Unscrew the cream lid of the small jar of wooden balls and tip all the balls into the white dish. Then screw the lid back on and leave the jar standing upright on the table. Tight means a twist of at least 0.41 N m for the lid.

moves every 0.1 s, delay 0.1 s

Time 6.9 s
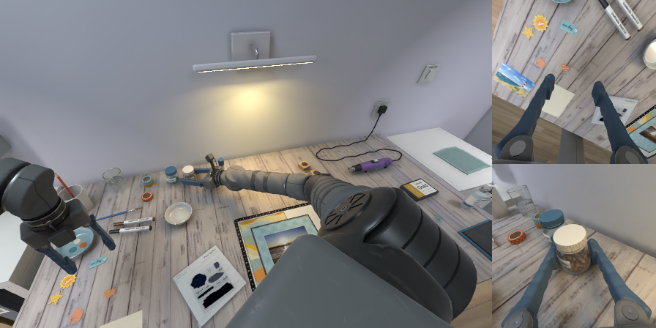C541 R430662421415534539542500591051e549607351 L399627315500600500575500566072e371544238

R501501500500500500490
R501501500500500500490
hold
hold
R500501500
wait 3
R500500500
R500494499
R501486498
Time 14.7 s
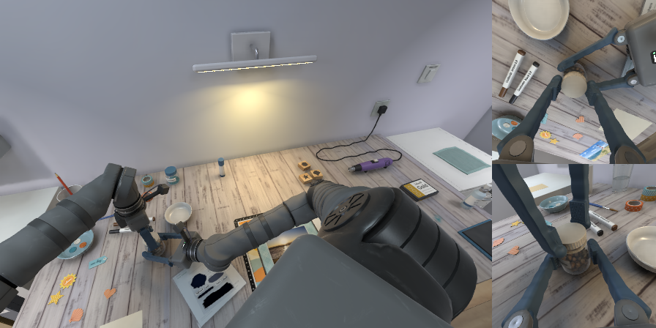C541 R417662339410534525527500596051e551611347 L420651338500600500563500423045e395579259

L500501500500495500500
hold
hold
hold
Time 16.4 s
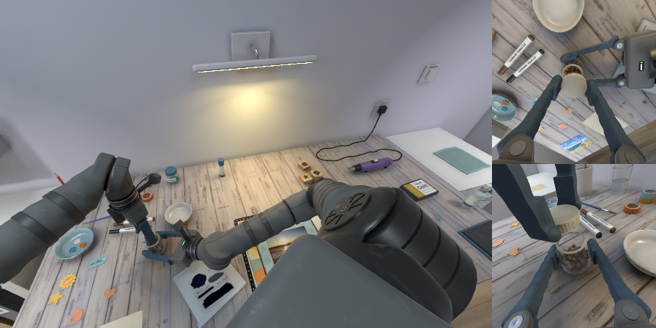C541 R417659340410535526527498596051e551609348 L421640336500600500576501435045e392575258

R506483525518493494500 L502484491
R507484528520493493500 L501493495
R507484529521493493500
R508485529521493492500
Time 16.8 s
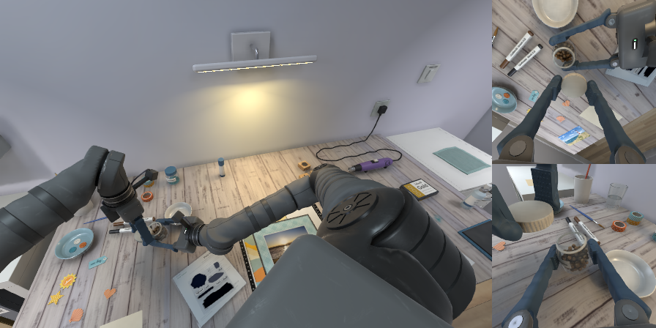C541 R420653350411536527517473595051e553599356 L421635334500600500576500435045e389571257

R508487529521493492500
R508489529521493492500
R507491528521492492500e503476512
R507493528521492492500e503478510
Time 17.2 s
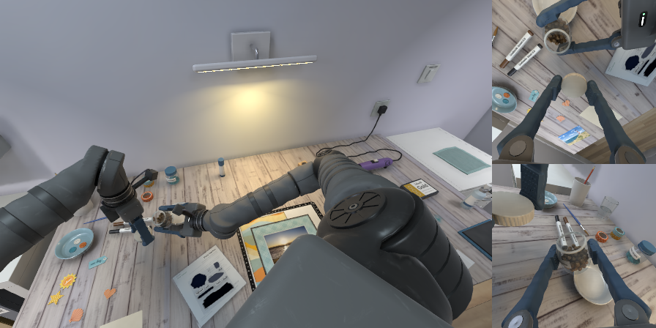C541 R422649358412537528507452587051e554593359 L421635334500600500576500435045e389571257

R507494528521492492500e503480508
R508495528521493493500e504483507
R507495528521493493500
R507496527521493493500
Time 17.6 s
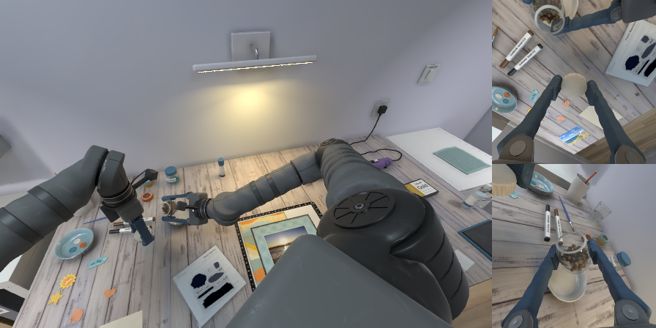C541 R425647369413538530493429570051e556585362 L421635334500600500576500435045e389571257

R507496526521493492500
R507498525521493492500
R506499523521493492500
R505500521522493492500
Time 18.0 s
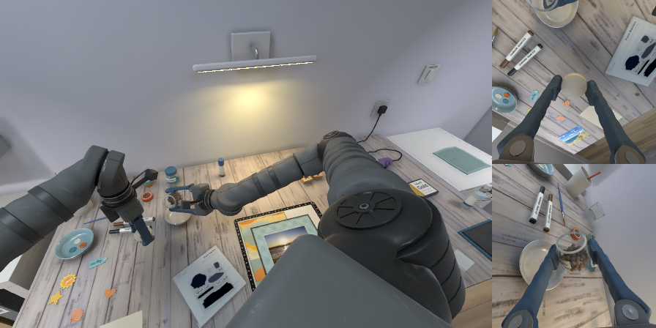C541 R427646376413538532482417553051e556581364 L421635334500600500576500435045e389571257

R505502519521493492500
R505502517521493493500
R505503516521493493500
R504503516520493493500
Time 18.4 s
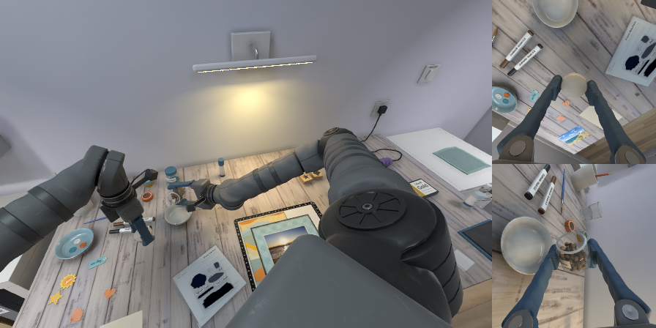C541 R429647383414538534471409529051e557579364 L421635334500600500576500435045e389571257

R503502513516494494500
R502501510512496495500
R502501505
R501501502503499499500
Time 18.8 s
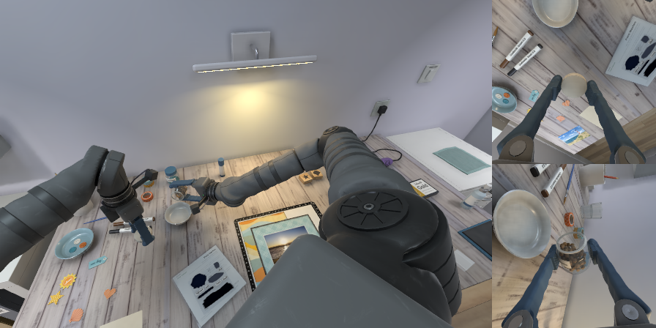C541 R430647387414537535464407509051e556578365 L421635334500600500576500435045e389571257

hold
hold
hold
hold
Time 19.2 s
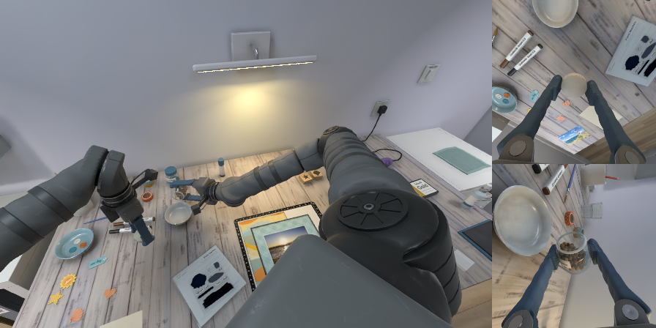C541 R430648387414537535463407508051e556578365 L421635334500600500576500435045e389571257

hold
R499499499505498498500
R498499499511495495500
R497498498516493493500
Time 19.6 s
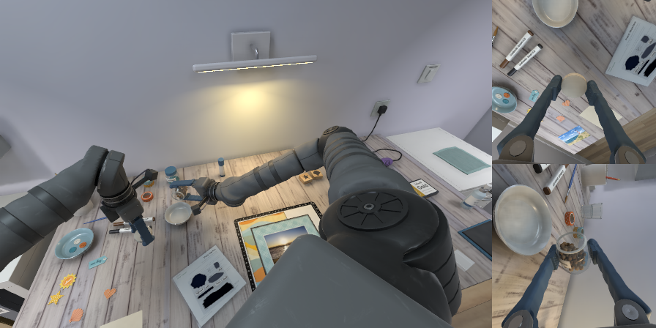C541 R430648387414537535462408505051e556578365 L421635334500600500576500435045e389571257

R496498497518492492500
R495499496519491492500
R495500495520491493500
R495501495520492494500
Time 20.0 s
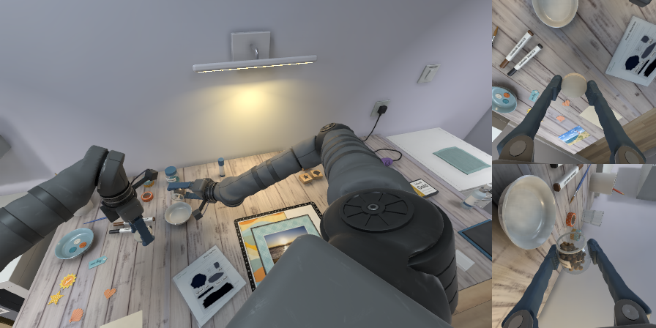C541 R428647386414537535454413482051e554576366 L421635334500600500576500435045e389571257

R496502494520492495500
R496501495519493495500
R497500494519493495500
R497499494519493494500
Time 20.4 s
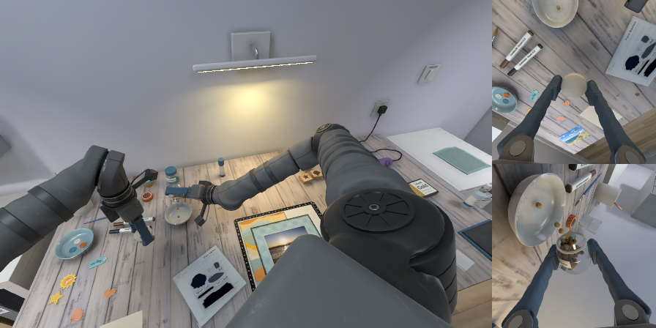C541 R427648384413535536452425455051e552577366 L421635334500600500576500435045e389571257

R497499493519493494500
R497500493518493494500
R497500493518493495500
R496499493520493495500
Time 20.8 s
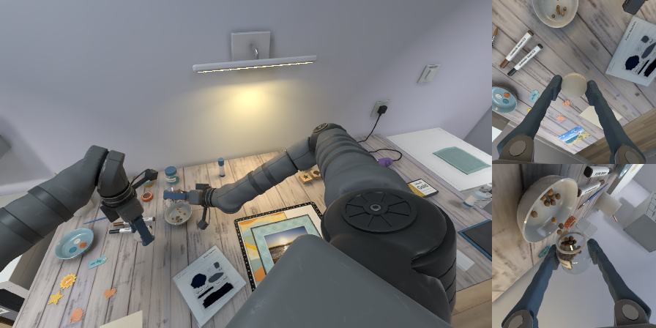C541 R426647382413533536451438438051e551577366 L421635334500600500576500435045e389571257

R497499493521493494500e492498502
R497498492521493494500e492497502
R497498492521493494500
R497498492521493494500
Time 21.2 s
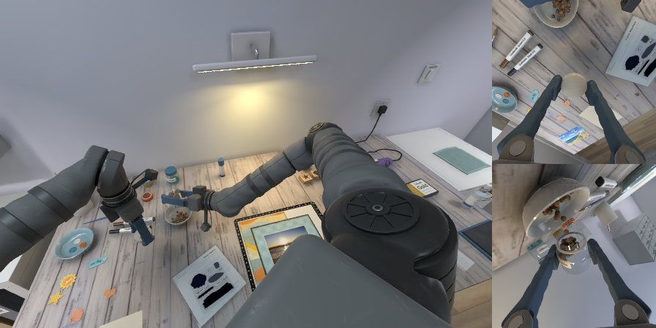C541 R425647380412530536454458422051e548576367 L421635334500600500576500435045e389571257

R498499492520494494500
R498498493518495495500
R498499494515496496500
R499498496511497497500
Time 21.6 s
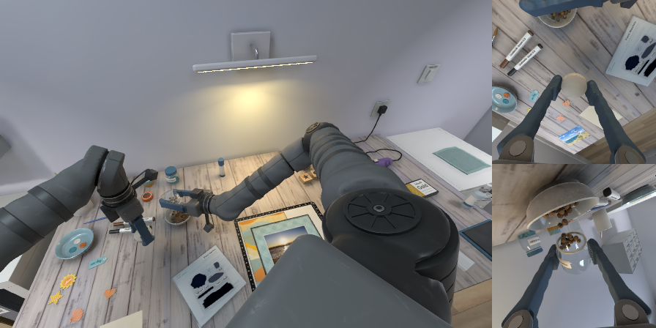C541 R424646377411528537457481412051e546576367 L421635334500600500576500435045e389571257

R499497498507498499500
R499495499505498501500
R500495500
R500497500502499501500
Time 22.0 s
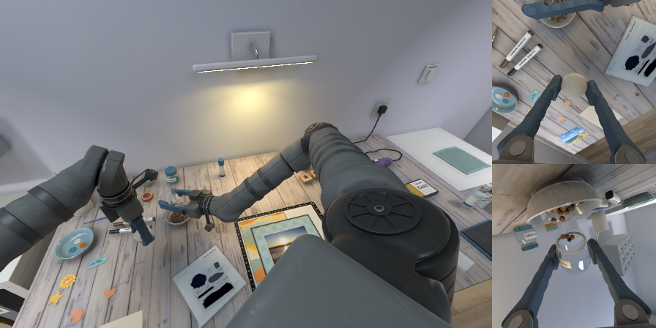C541 R424645376411525537460489409051e546577367 L421635334500600500576500435045e389571257

hold
hold
hold
hold
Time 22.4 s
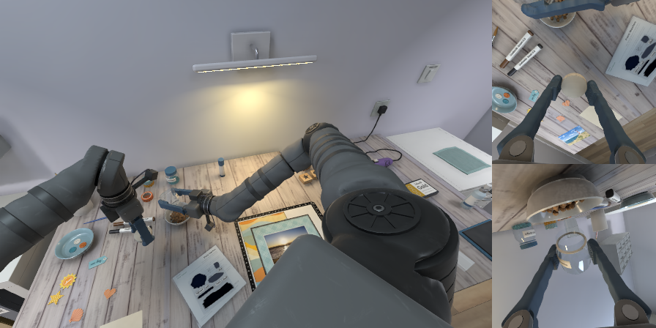C541 R424645376410524536460490409051e546577367 L421635334500600500576500435045e389571257

hold
hold
R500500500488504505500
R500500500475507510500
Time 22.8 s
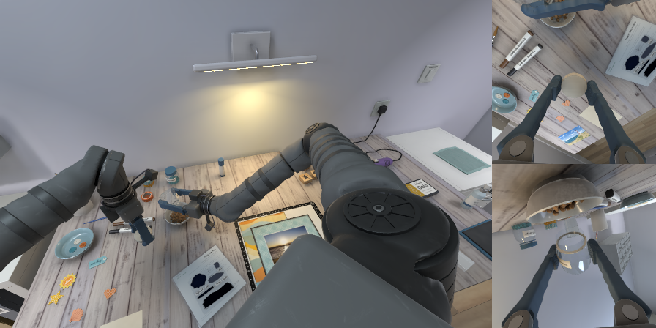C541 R424645376410524536460489409051e546577367 L421635334500600500576500435045e389571257

R500500500460511517500
R500499500449514521500e507507497
R501500500443515523500e507508496
R501500501440516524500e508508496
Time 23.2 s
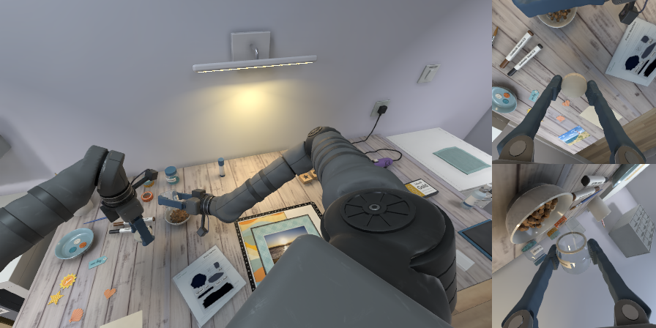C541 R424645376410524537456442431051e548579366 L421635334500600500576500435045e389571257

R500500501439516525500e508509495
R500500500439516525500
R500500500439516525500
R500500500439517525500
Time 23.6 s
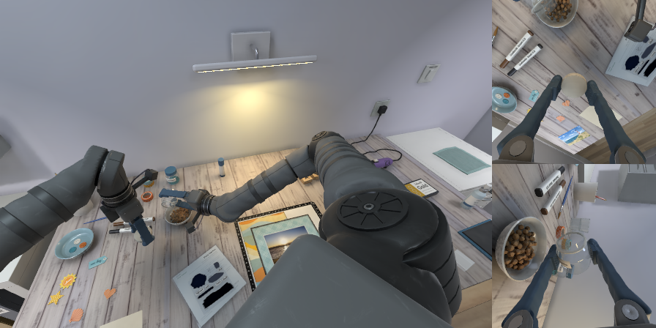C541 R424645376410524536472404496051e551582365 L421635334500600500576500435045e389571257

R500500500439517525500
R500500498441516524500
R499501491452512518500
R497503483464508512500
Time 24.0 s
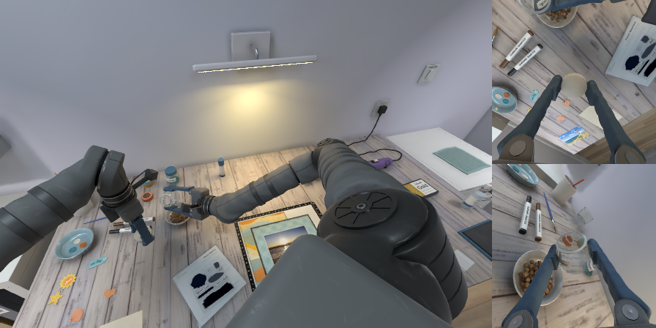C541 R424645376410524537504422562051e553586362 L421635334500600500576500435045e389571257

R496504477472506507500
R495505474476505505500e495504500
R495505472477504504500
R495506472478503504500
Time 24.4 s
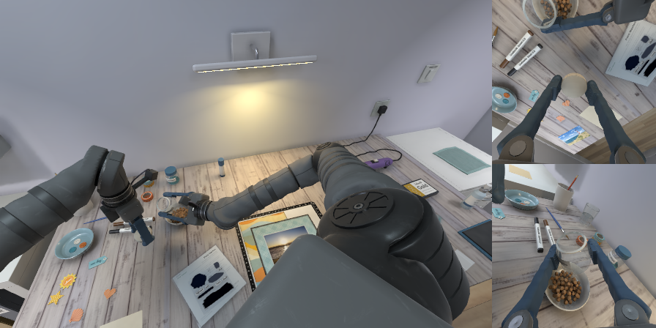C541 R422646369410528534516448584051e553588361 L421635334500600500576500435045e389571257

R495507471478503505500
R494509468478504505500
R493514461477504505500
R492518455478504504500 L500501500
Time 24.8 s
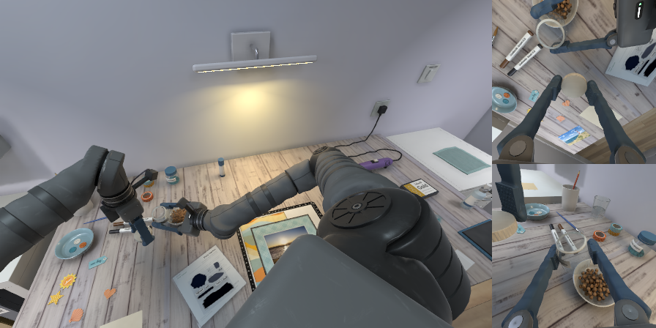C541 R420649358410531530522473594051e552591360 L421635334500600500576500435045e389571257

R492523451480503504500 L499505503
R492526452483502503500 L499511507
R494526465488501502500e488524487 L498520512
R497524480e491517490 L498526514
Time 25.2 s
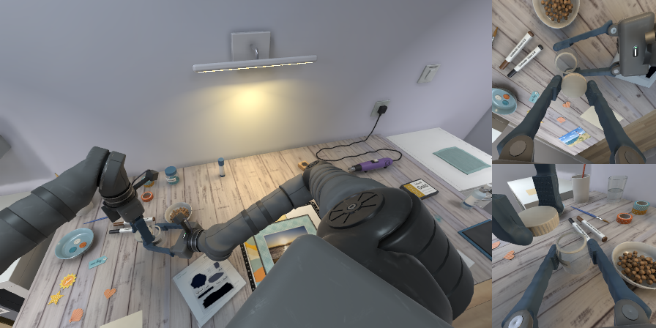C541 R418657342410534526526496596051e548600356 L421637335500600499576500435045e390571257

R499516492 L498527511
R500508497499500500500 L499522507
L500514502
hold
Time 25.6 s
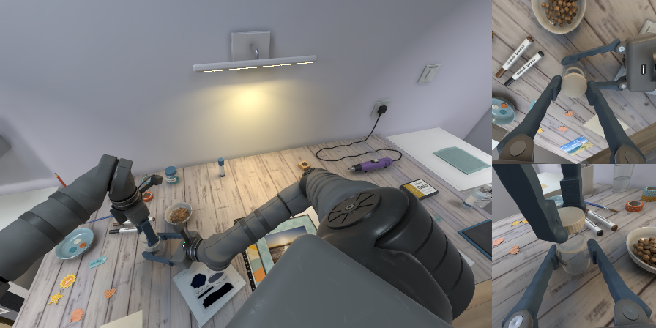C541 R417662339409534525526500596051e546605354 L420646338500600499576500435045e394576259

L500502500
hold
hold
L500505500
L500510500
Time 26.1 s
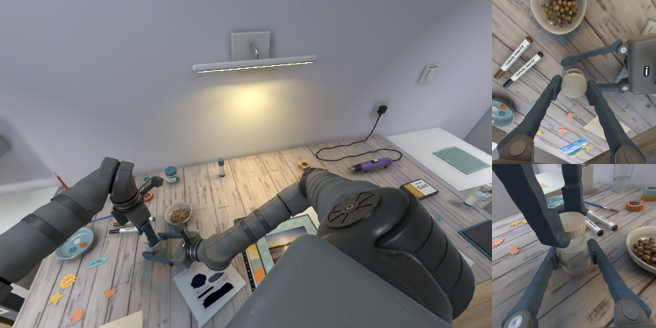C541 R417662339409534525527500596051e546605354 L420646338500600500576500435045e394577259

L500514500
L500514500
hold
L500505501500503500500
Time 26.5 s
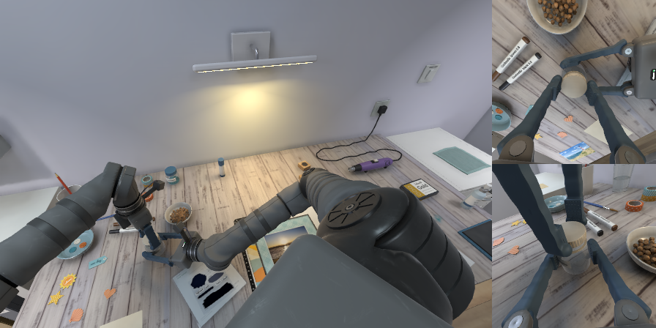C541 R417662339409534525527500596051e546605354 L420651338500600500576500435045e395579259

L500502500500512500500
L500502500500524500500
L500502500500540500500
L500502500500554500500
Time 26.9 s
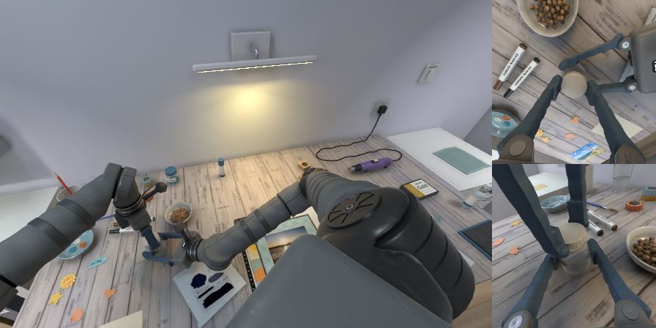C541 R417662339409534525527500596051e546605354 L420651339500600500564500423045e395578259

L500502500500562500500
L500502500500565500500
L500502500500566500500
L500502500500566500500
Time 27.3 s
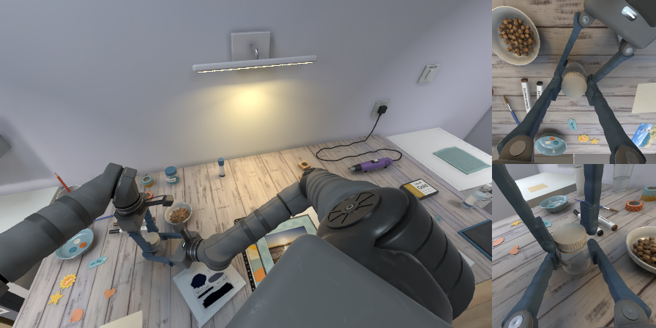C541 R417662339409534525527500596051e546605354 L420651339500600500499500400045e394574260

L500502500500567500500e500490503
L500502500500567500500e500491502
L500502500500567500500
L500502499500566500500
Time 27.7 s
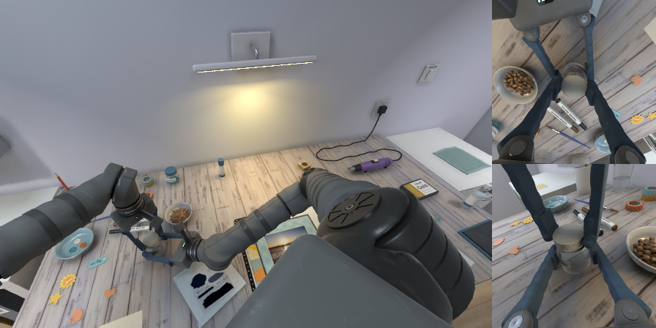C541 R417662339409534525527500596051e546605354 L420651339500600500423500436045e393569261

L500502499500566500500
L500502499500566500500
L500501500500567500500
L500501500500567500500
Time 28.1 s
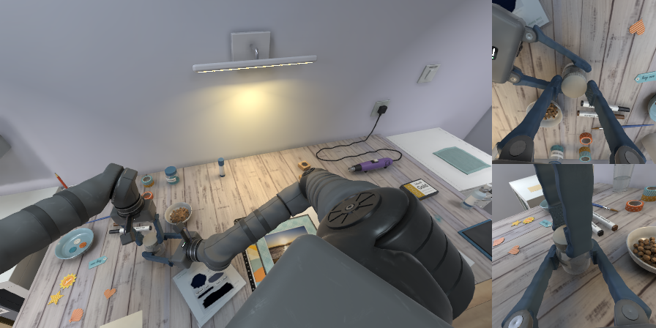C541 R417662339409534525527500596051e546605354 L420651339500600500400500498045e393566262

L500501500500567501500
L500501500500566501500
L499501499500566500500
L499501500500566500500e501495502
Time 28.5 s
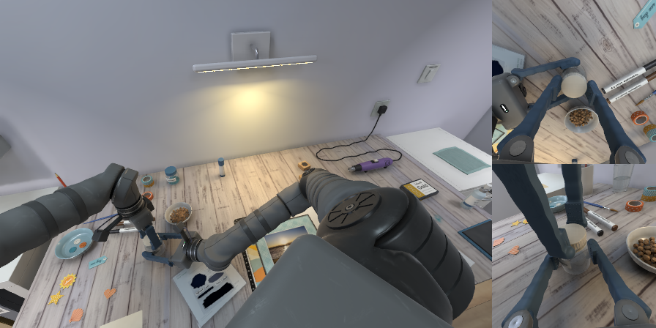C541 R417662339409534525527500596051e546605353 L420651339500600500435500576045e394561263

L499501500500566500500
L499501500500566501500
L499501500500566501500
L499501500500564500500
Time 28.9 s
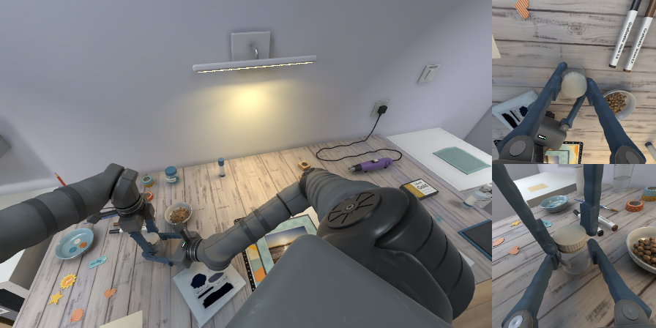C541 R417662339409534525527500596051e546605354 L420651339500600500496500600045e394560264

L499501500500557500500
L500501500500548500500
L500501500500536501500
L500501500500526501500
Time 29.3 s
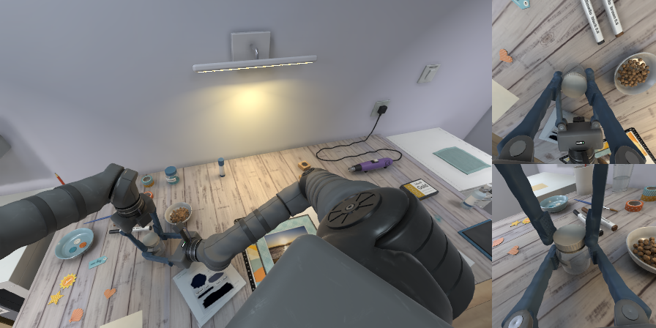C541 R417662339410534525527500596051e546605354 L420651339500600500557500582045e395557264

L500500500500515500500
hold
hold
hold
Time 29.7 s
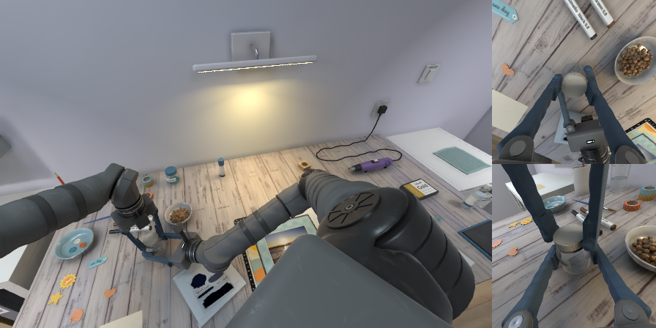C541 R417662339410534528529500596051e545605353 L420651339500600500568500573045e395557265

hold
R500500499500497500527 L499500500500503500527
hold
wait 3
R500500501
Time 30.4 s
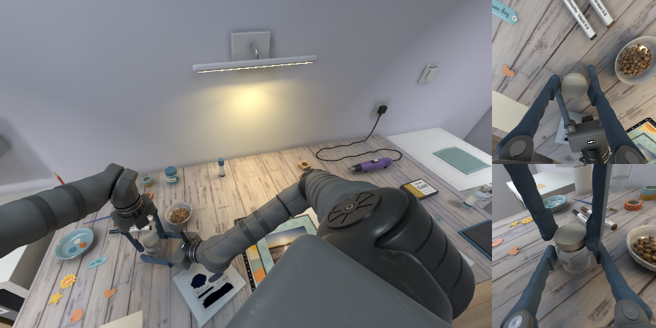C541 R417662339410535526528500596078e545605353 L420651339500600500570500572066e395557264

R504498499 L501496500
R512495497 L501489500
R524490493 L501476498
R538484490 L501462494
